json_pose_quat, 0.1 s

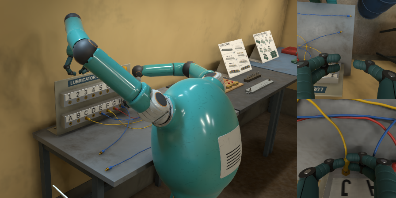R 573 -218 58, 21 2 -98, -10 99 0, 3, tips 0 -11 130, 12 8 130, -12 10 132. L 439 268 386, -13 1 -99, 1 100 1, 24, tips 0 22 129, 12 -20 130, -12 -20 130. Base. Camera -756 1201 861, 60 -72 -36, -75 -65 5
{"right": {"position": [0.573, -0.218, 0.058], "rotation": [0.108, -0.050, 0.993, 0.007], "gripper": 0.003, "thumb": [0.000, -0.011, 0.130], "index": [0.012, 0.008, 0.130], "middle": [-0.012, 0.010, 0.132]}, "left": {"position": [0.439, 0.268, 0.386], "rotation": [0.067, -0.003, -0.998, -0.004], "gripper": 0.024, "thumb": [0.000, 0.022, 0.129], "index": [0.012, -0.020, 0.130], "middle": [-0.012, -0.020, 0.130]}, "base": [0.000, 0.000, 0.000]}

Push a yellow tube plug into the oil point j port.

{"right": {"position": [0.585, -0.218, 0.062], "rotation": [0.111, -0.049, 0.993, 0.007], "gripper": 0.000, "thumb": [0.000, 0.008, 0.116], "index": [0.012, -0.008, 0.121], "middle": [-0.012, -0.008, 0.120]}, "left": {"position": [0.439, 0.268, 0.385], "middle": [-0.012, -0.019, 0.130]}}
